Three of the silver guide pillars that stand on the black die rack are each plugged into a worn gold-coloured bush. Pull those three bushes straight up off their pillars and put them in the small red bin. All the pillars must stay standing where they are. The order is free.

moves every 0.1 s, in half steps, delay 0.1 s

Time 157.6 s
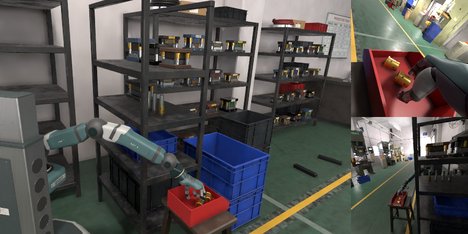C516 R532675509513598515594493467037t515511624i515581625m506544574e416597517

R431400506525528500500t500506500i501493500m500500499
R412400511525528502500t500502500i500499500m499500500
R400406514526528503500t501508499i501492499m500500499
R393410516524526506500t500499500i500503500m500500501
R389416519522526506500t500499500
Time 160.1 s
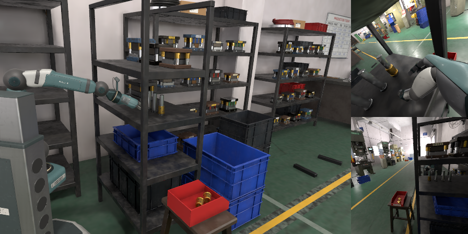C516 R457586586540543581584518449032t515515624i515580626m506544575e329547523

R570508529529504455500
R562510516525504462500
R548508510519502472500
R533508506513502480500
R515504502
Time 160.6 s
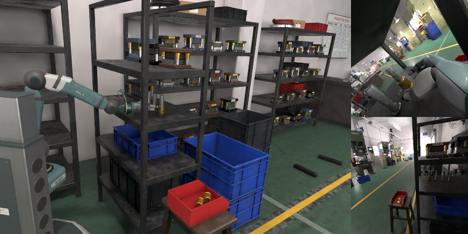C516 R473586592550511586586502450032t515515624i515580626m506544575e346547530

R506502498503500495500
hold
hold
R507502502
R516506504
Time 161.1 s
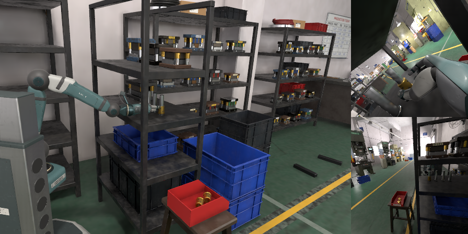C516 R474586592551507586586500449032t515515624i515580626m506544575e350547531

R522510506
R527512509498500501500
R526512514
R527512517
R522510521501498502500
